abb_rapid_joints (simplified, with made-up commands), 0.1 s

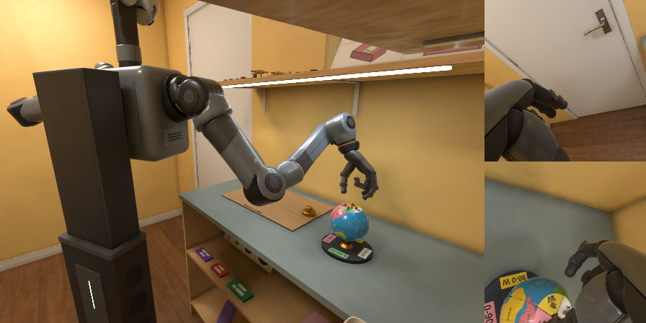R joints -2 34 29 102 7 -110 42, 339 -615 194, -31 20 -93, 22 -94 -27, 28, tips 17 21 124, 28 86 110, 6 44 74, -15 76 121. L joints -30 75 55 131 84 -83 23, 417 444 437, 0 -1 -100, -100 -1 0, 96, tips 17 13 122, 29 -106 123, 6 -107 125, -18 -107 121. Torso joints 779. Base. Camera -484 -598 495, 88 41 -25, 42 -91 -1
T_ROB_R: MoveAbsJ [-2.1,33.9,28.5,101.7,7.1,-110.1,41.9], v10, fine, tool0;
T_ROB_R: g_MoveTo 27.9;
T_ROB_R: Set_thumb [17.2,20.6,123.7];
T_ROB_R: Set_index [27.6,86.3,110.1];
T_ROB_R: Set_middle [5.6,43.6,74.0];
T_ROB_R: Set_ring [-15.2,76.1,120.9];
T_ROB_L: MoveAbsJ [-30.2,74.7,55.0,131.3,84.2,-82.6,22.9], v10, fine, tool0;
T_ROB_L: g_MoveTo 96.0;
T_ROB_L: Set_thumb [16.9,12.7,122.0];
T_ROB_L: Set_index [29.1,-106.0,123.5];
T_ROB_L: Set_middle [5.6,-106.9,124.6];
T_ROB_L: Set_ring [-18.0,-107.0,121.0];
Set_torso [779.0];
Set_base [0.0,0.0,0.0];

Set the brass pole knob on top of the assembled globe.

T_ROB_R: MoveAbsJ [-2.1,33.9,28.6,101.8,7.2,-110.2,41.8], v20, fine, tool0;
T_ROB_R: g_MoveTo 27.7;
T_ROB_R: Set_thumb [17.1,20.8,123.7];
T_ROB_R: Set_index [27.6,86.7,111.1];
T_ROB_R: Set_middle [5.6,43.6,74.1];
T_ROB_R: Set_ring [-15.4,75.8,121.1];
